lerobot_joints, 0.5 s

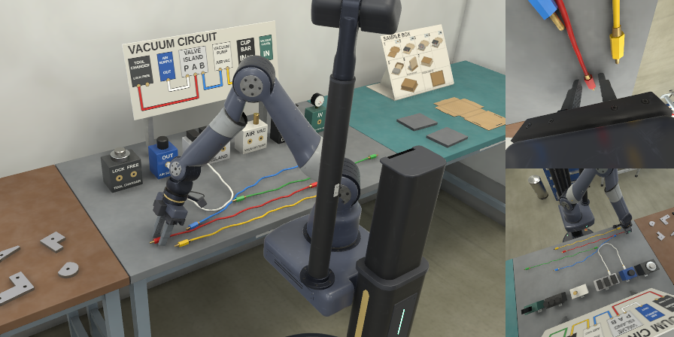R joints -48 46 96 39 25 -75, 345 405 876, 0 40 -92, -100 1 1, 34. Torso joints 533. Base. Camera -819 902 1867, 70 -49 -52, -56 -83 4
{"j1.pos": -47.9, "j2.pos": 45.8, "j3.pos": 96.0, "j4.pos": 39.0, "j5.pos": 25.4, "j6.pos": -75.3, "grip.pos": 31, "t1.pos": 533.0, "forward.pos": 0.0, "left.pos": 0.0, "turn_left.pos": 0.0}

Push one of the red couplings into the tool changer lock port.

{"j1.pos": -47.9, "j2.pos": 45.7, "j3.pos": 96.3, "j4.pos": 39.8, "j5.pos": 25.0, "j6.pos": -76.1, "grip.pos": 0, "t1.pos": 533.0, "forward.pos": 0.1, "left.pos": 0.0, "turn_left.pos": 0.0}
